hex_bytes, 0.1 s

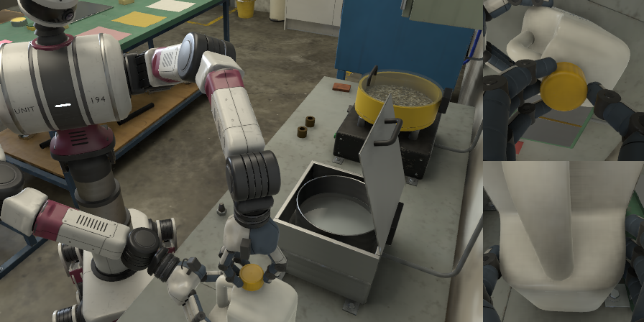R -33 774 497, 83 40 -38, -42 0 -91, 111, tips 0 -67 145, 23 63 146, 0 62 146, -23 60 147. L 14 619 476, 0 100 0, 97 0 -25, 41, tips 0 31 144, 23 -16 147, 0 -28 147, -23 -17 146. Camera 892, 0 60 80, 100 1 0

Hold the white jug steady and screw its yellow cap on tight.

8008018008008008003C78008008008008008008008008008008008008007FE7FB806809880CA9800800800800800800800800800800800800
